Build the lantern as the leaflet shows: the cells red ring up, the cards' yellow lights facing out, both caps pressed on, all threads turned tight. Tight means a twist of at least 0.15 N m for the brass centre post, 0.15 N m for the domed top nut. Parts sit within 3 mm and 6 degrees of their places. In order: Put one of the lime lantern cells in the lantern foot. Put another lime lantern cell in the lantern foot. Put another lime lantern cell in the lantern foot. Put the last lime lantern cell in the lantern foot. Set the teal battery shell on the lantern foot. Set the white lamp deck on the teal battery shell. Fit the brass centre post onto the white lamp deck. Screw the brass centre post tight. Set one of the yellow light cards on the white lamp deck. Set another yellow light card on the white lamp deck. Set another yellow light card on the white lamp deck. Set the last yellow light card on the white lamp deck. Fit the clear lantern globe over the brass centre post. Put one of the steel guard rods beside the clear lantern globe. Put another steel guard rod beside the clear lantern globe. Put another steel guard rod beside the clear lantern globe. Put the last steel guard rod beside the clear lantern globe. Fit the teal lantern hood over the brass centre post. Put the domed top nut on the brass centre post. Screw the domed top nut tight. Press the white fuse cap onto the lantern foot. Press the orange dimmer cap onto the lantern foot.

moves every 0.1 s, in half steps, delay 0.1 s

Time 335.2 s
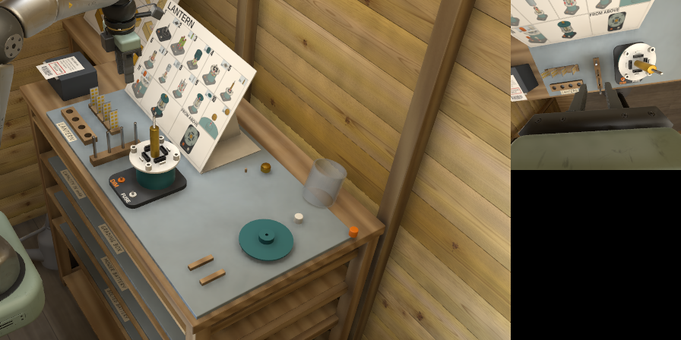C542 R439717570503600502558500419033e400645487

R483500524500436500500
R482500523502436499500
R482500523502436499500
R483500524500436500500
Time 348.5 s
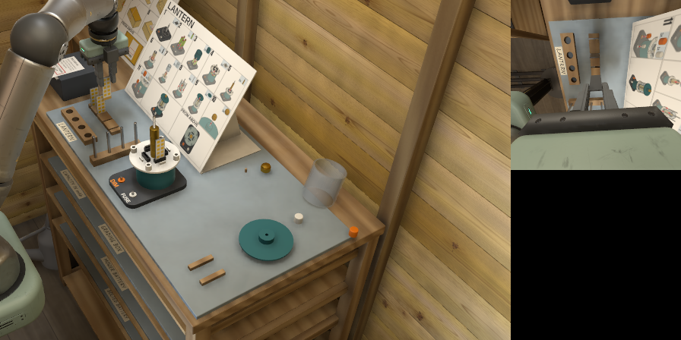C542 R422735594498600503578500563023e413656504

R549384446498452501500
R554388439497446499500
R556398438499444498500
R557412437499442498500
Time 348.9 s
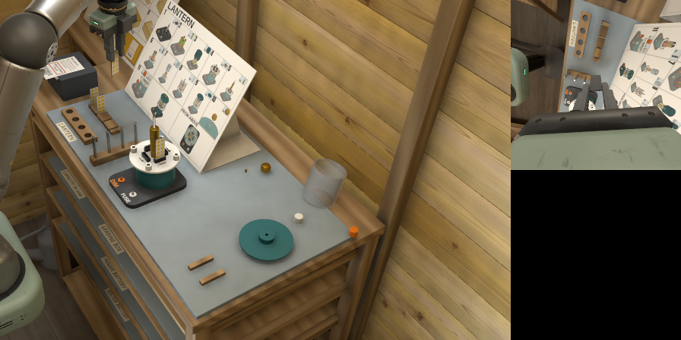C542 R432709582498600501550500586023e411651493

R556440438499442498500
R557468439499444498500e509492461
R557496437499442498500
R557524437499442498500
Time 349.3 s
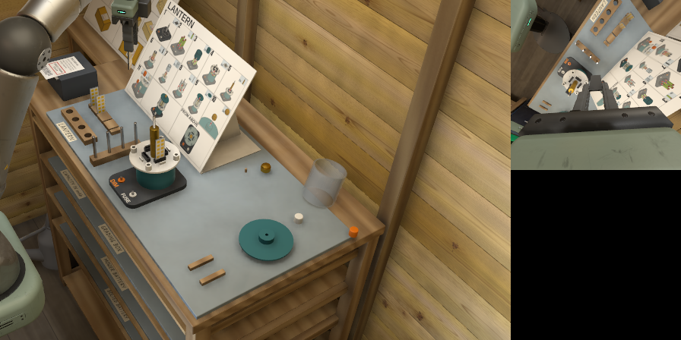C542 R445695568499600501509499600023e412648484

R557556439499442498500
R555582440499444498500
R550602445500450500500
R542610451502456499500
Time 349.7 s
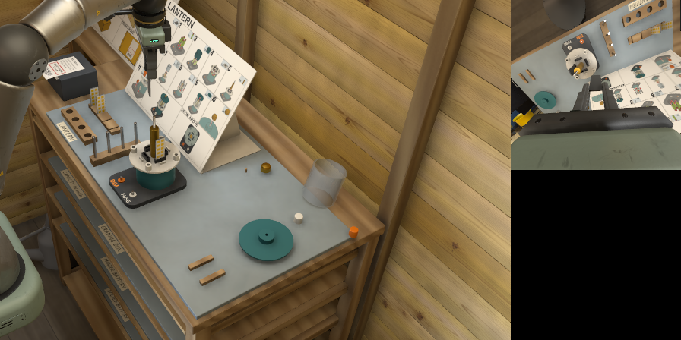C542 R457706554500600499465500594023e413647476

R530604467502468499500
R517588480499480498500
R507560492
R502534499500498500500
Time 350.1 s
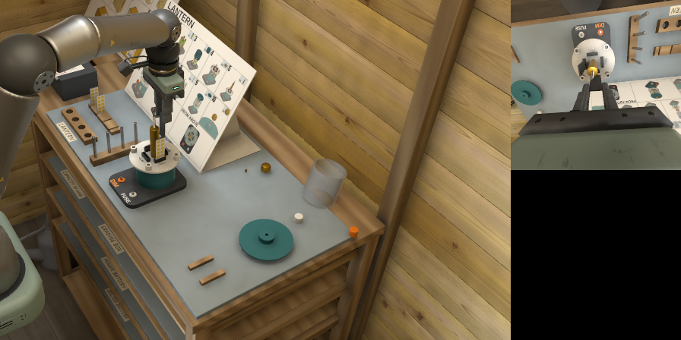C542 R464729546500600500442500582023e418648472

R500514500
R500506500
R500502500
hold
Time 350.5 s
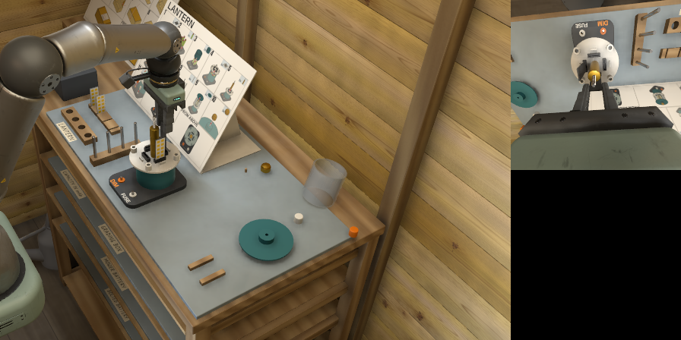C542 R465734546500600500441500581023e419649472

hold
R500500500
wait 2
R500502500502500499500
R500504500
R500506500501500497500
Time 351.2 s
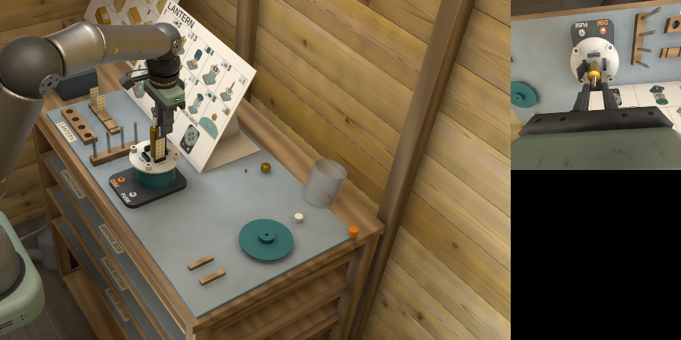C542 R465735546500600500442500581023e419649472

R500508500
R500510500
R500512500
R500512500
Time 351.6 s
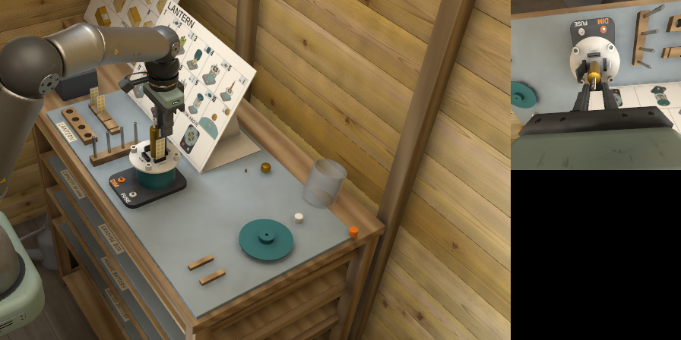C542 R465736546501600500442500581023e419649472

R500510500
R500508500
hold
hold
R500502500500500500510
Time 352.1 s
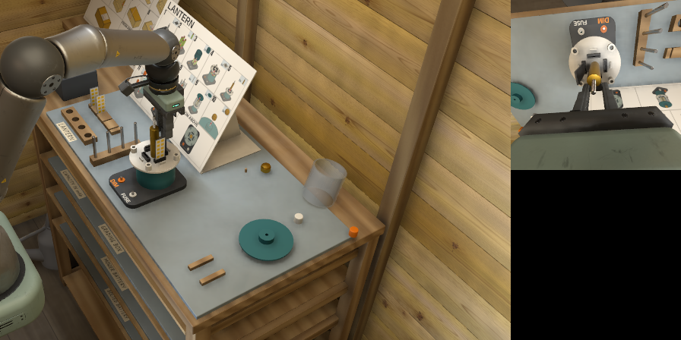C542 R465738546501600501442500581023e420649472

R500502500500500500508
hold
hold
hold
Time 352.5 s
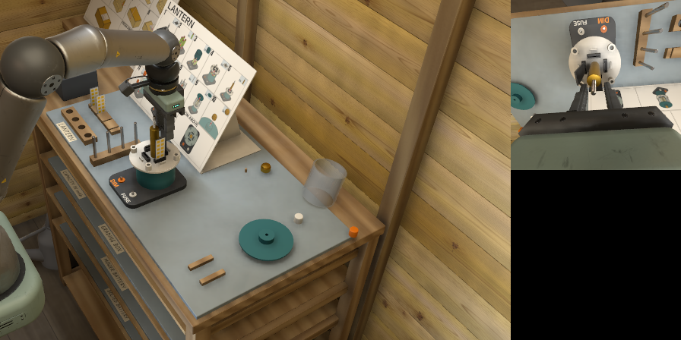C542 R465739546501600501442500581031e420649472

R500498500
R500492500
R500484500
R500466500
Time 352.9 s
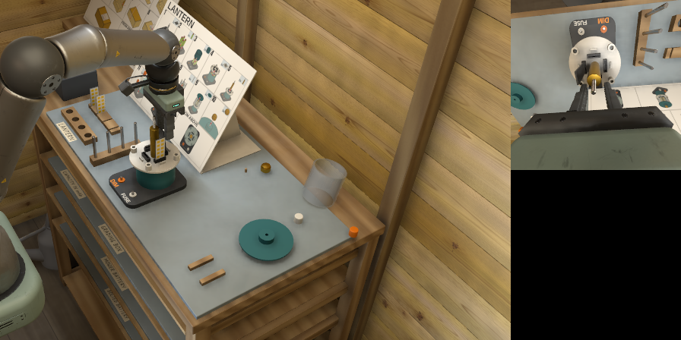C542 R465738546501600501442500581031e420649472

R500442500
R496428505500504500503
R489426513500510500500
R477438525498520501500
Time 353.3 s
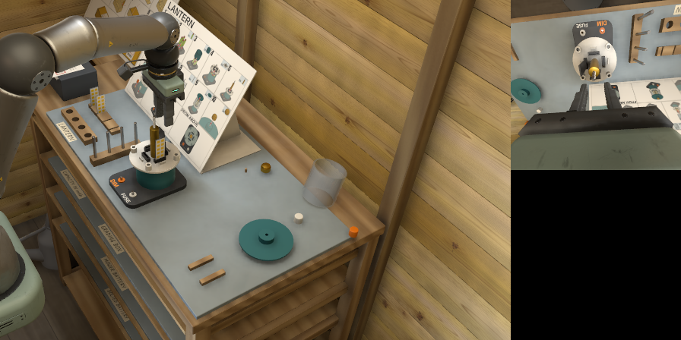C542 R464726546501600501443500582034e416647471

R463458542499532503500
R451478557501544502500
R442492566500552500500
R436500573500556500500
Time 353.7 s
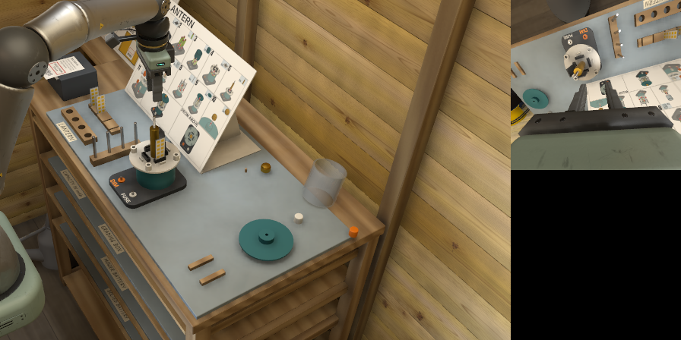C542 R457716555501600501464500593034e413647476

R435502574500558500500
R436500573501558502500
R436500573501558502500
R436508573500558500500
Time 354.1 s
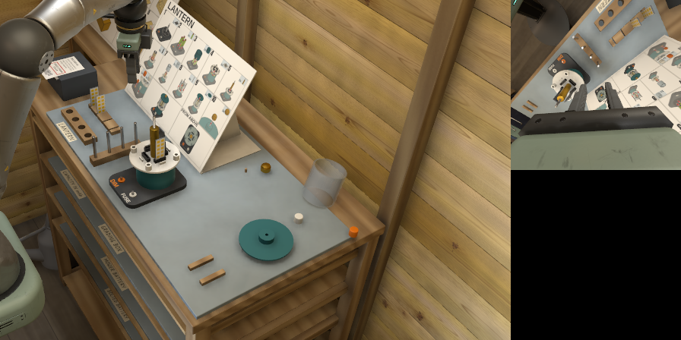C542 R442716571500600500507500600034e413649486

R435518574500558500500
R436538573503558501500
R436564573503558501500
R439584570501554502500
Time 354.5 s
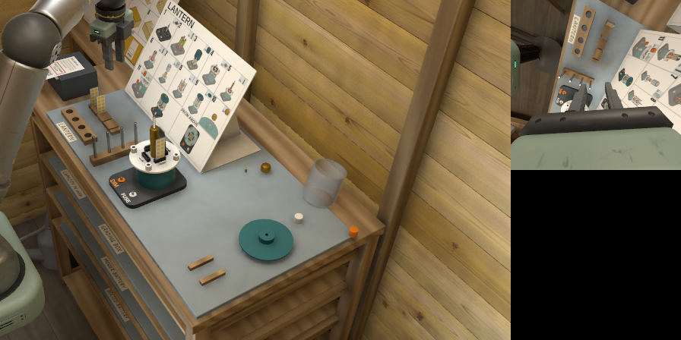C542 R428720588500600500550500587034e412653499

R446600561500548500500
R459600546502538499500
R473590530503526501500e507530539
R486570516501514502500
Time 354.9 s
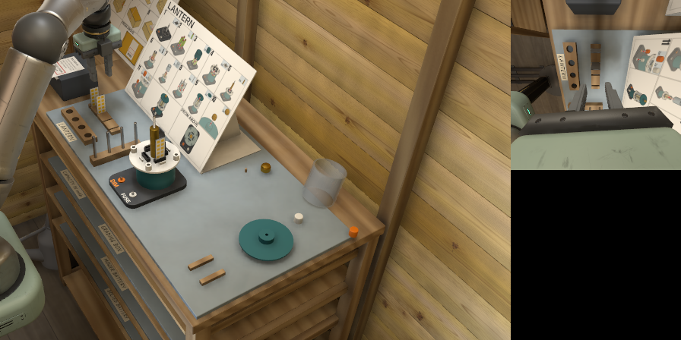C542 R416741602500600501577500563034e411661513

R496546506
R498522501
R501508497502500499500
hold
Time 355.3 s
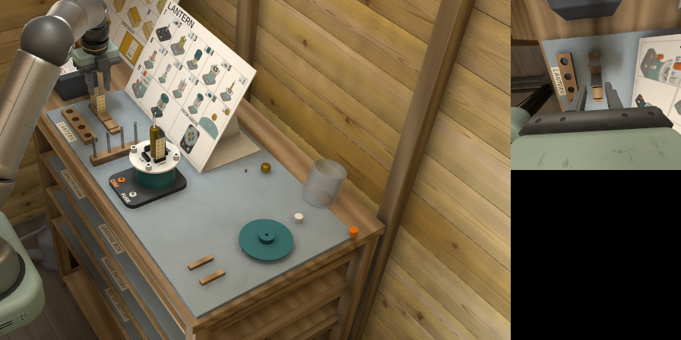C542 R414752604499600501581500558034e413665518

R500500500
hold
hold
R502500499501500502500
R504502498502500504500
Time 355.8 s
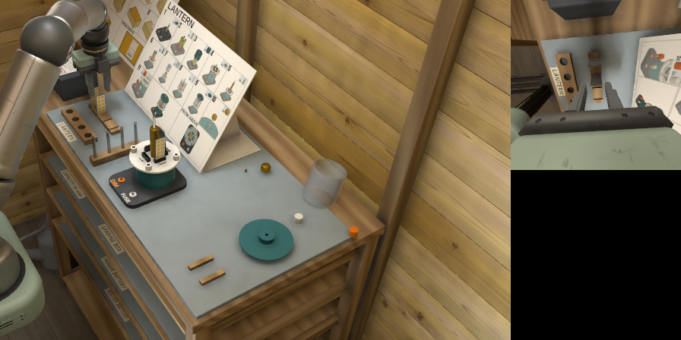C542 R414753604500600501581499558034e413664517

R504512498
R500524500501498502500
R500530500
R502526499
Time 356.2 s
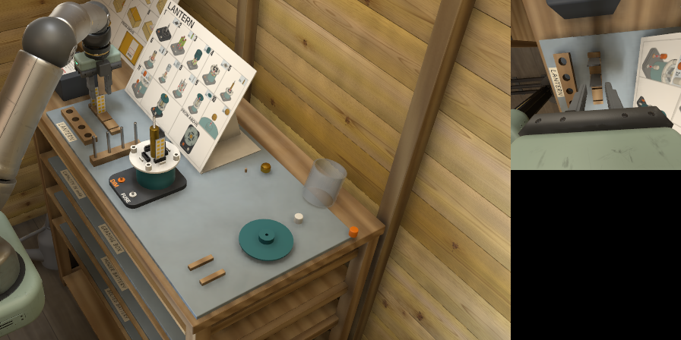C542 R415756603498600502581500559034e414665517

R500516500
R500508500500500500485
R500502500
hold
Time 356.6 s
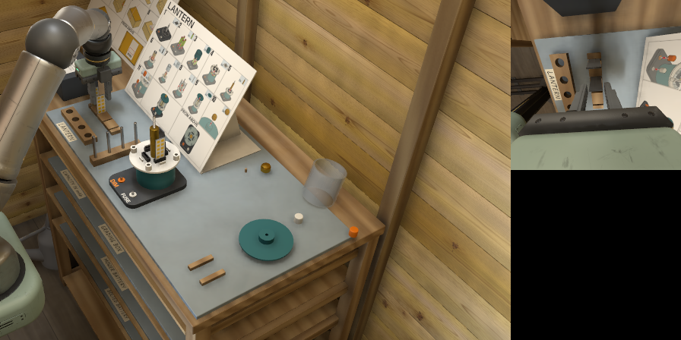C542 R415760603498600502581500559023e415666518

hold
R500500500500502500494
hold
R500496500
R500486500
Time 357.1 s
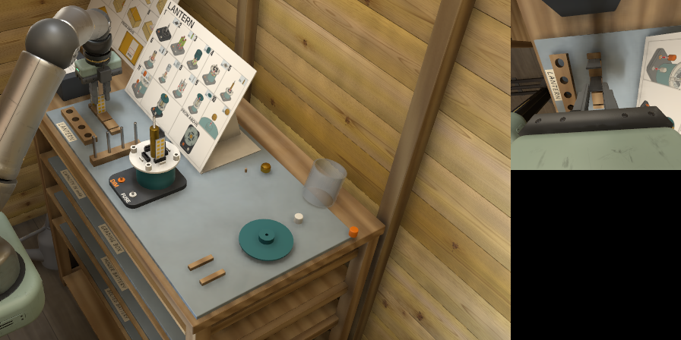C542 R415760603498600502581501558023e415666518

R500472500
R500448500
R502422499
R506400490500506500500
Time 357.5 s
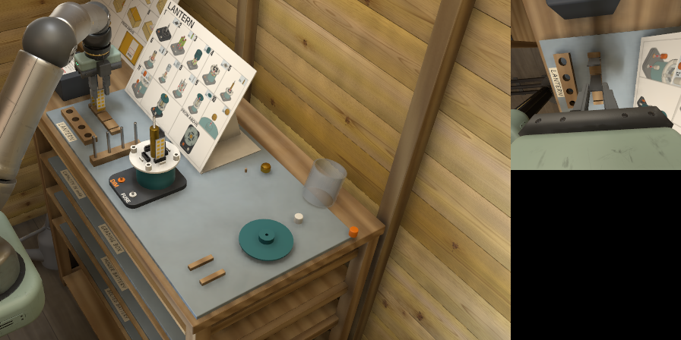C542 R415753603498600502581500558023e414664516

R512390480500514500500
R523384461500526500500
R532384445497538499500
R542384429497548499500
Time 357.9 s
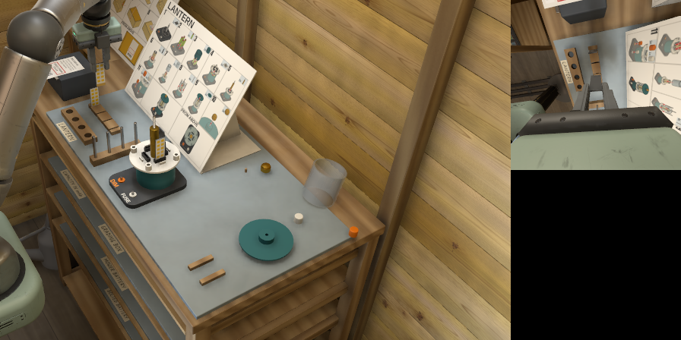C542 R418729599498600503587500549023e409656508

R548386419498556501500
R551396415498558501500
R550412418497558499500
R550440418497558499500
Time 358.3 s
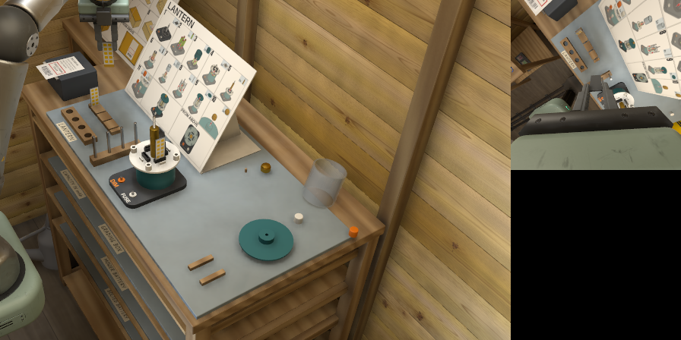C542 R428704581499600503600500510023e403648493

R551466415498558501500
R551498415498556501500
R549526416498556501500
R550556418497558499500
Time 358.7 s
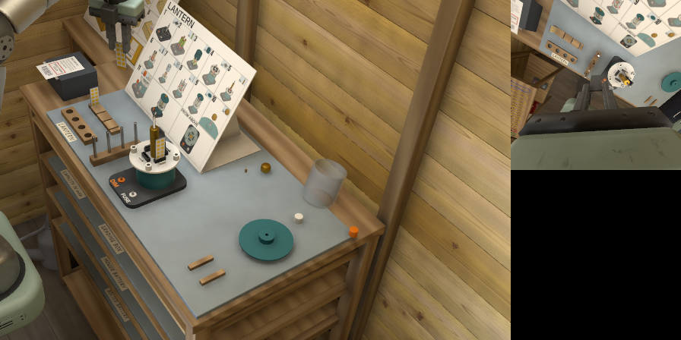C542 R439696562500600502594500466023e397643482

R550580418497556499500
R546600427498550501500
R538610438500544500500
R526606455500532500500
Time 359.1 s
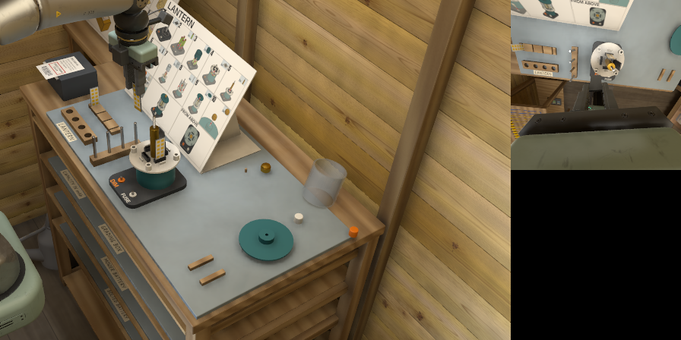C542 R450712544500600500571500430023e393641475

R515588472500518500500
R508560489
R502532499500502500500
R498514501
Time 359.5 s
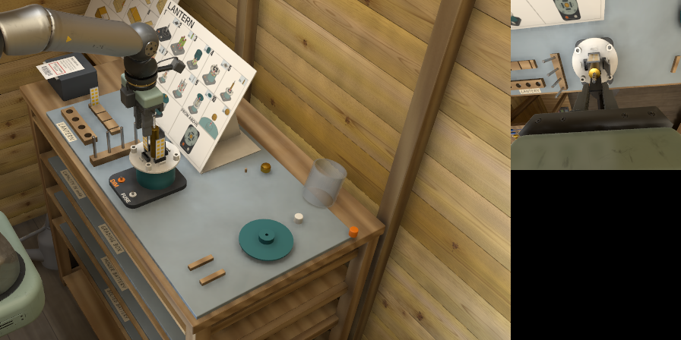C542 R454732537500600500558500419023e396642475

R500508500
hold
hold
hold
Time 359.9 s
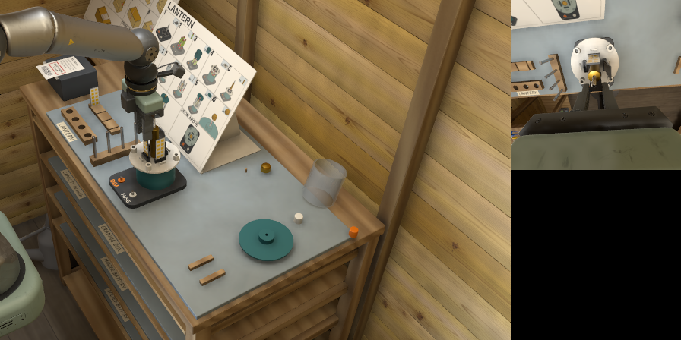C542 R454734538500600500558500419023e396642476

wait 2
R500502500498500501500
R498504501
R498506501499500503500
R499508498
R502510499
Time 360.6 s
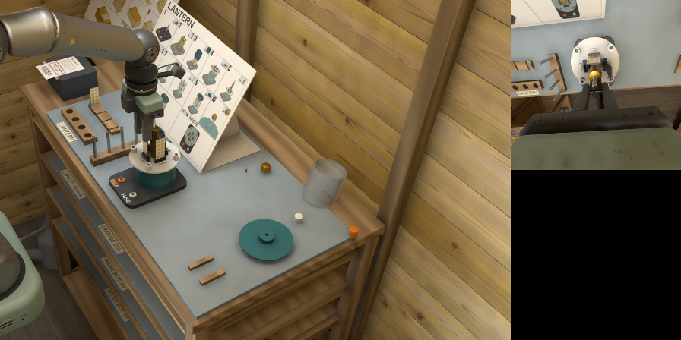C542 R453735538499600499558500419023e397642476

R500510500
R498510501
R500510500
R500508500
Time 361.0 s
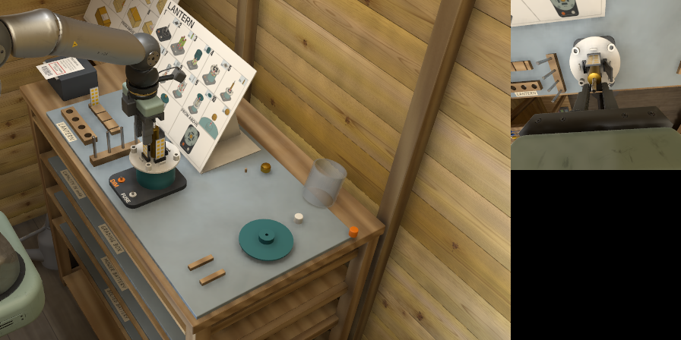C542 R453737538499600500558500419023e398642477

hold
hold
R500500500500500500510
R500500500500500500508
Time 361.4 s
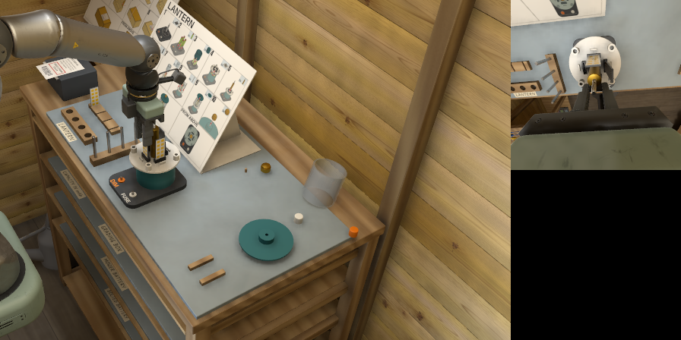C542 R453738538499600499558500419023e398643477

hold
hold
hold
hold
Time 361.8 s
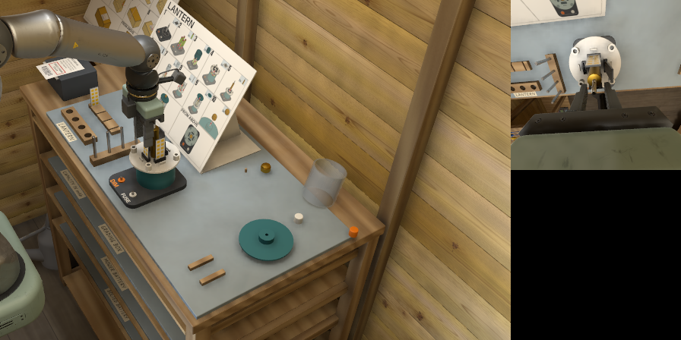C542 R453738538499600499558500419031e398643477

R500496500
R500488500
R500476500
R500454500
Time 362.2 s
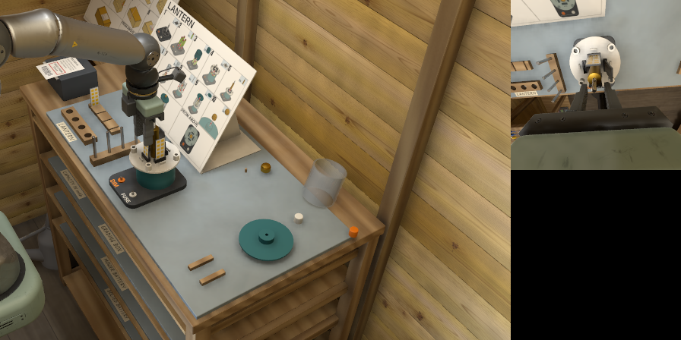C542 R453736538498600499558500419031e398642477

R498434501500498500503
R494426510500494500500
R487428523500486500500
R474448545500474500500
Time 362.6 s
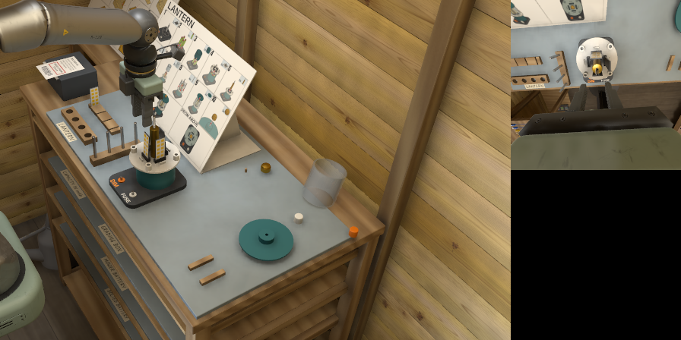C542 R452722539499600500561500421034e394641475

R461470565500460500500
R452488581502450499500
R445496589502446499500
R444500592502444499500
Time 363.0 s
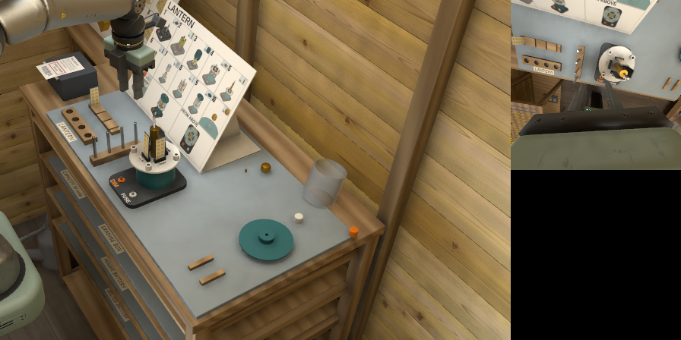C542 R443716554499600500583501444034e395642478

R443502595504442498500
R443500595504442498500e531520547
R443502595502442499500
R445514594503444501500
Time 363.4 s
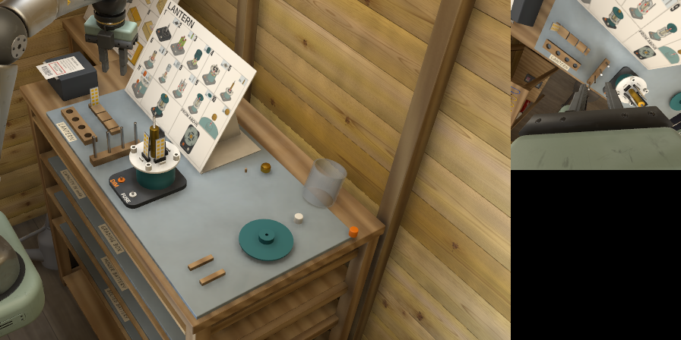C542 R431716576500600501599500487034e401646488

R442526593504444500500
R442550593504442500500
R444576592503444501500
R449596585503450501500
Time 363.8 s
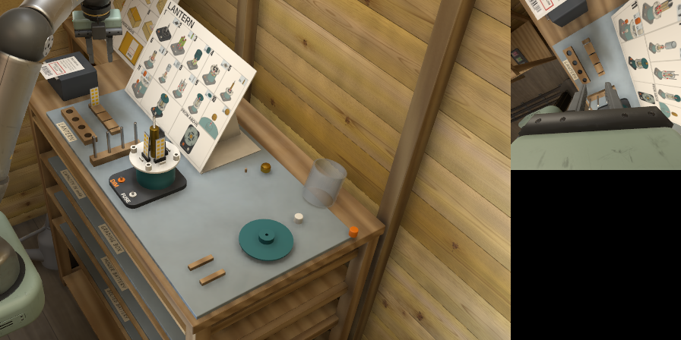C542 R418724597499600503595500531034e407653503

R456604572503456501500
R469598550503470501500
R483584529503482501500
R492558511
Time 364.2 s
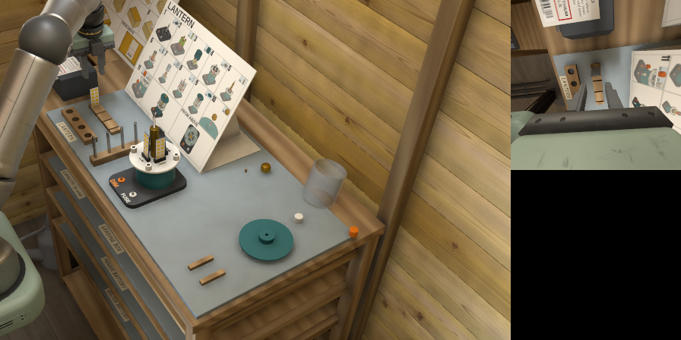C542 R409746611497600503582500557034e411666519

R499534503
R502516499
hold
hold
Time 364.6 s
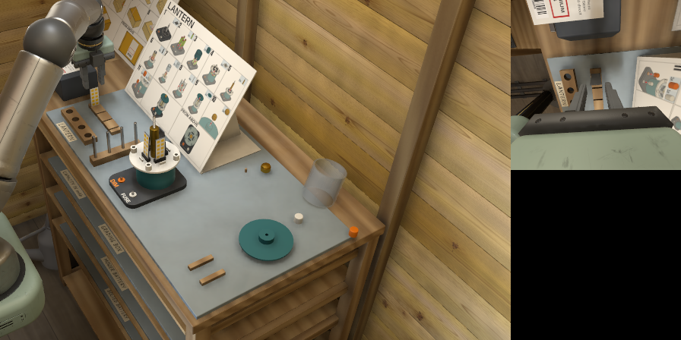C542 R409753611497600504581500558034e412669522

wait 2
R500500500501500502500
R500502500503498501500
R501514502503500501500
R500524500
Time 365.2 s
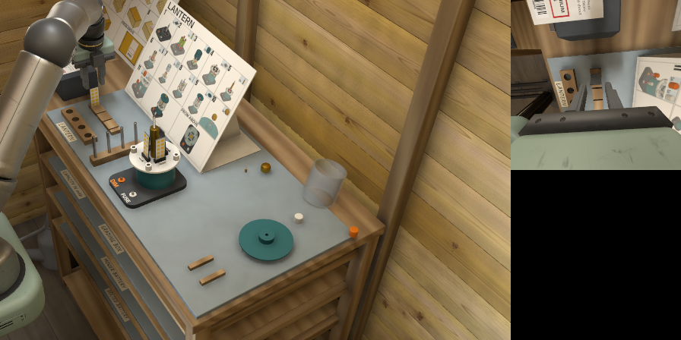C542 R409753611497600505581500559034e413668522

R500530500
R500526500
R498516501
R500508500500498500485
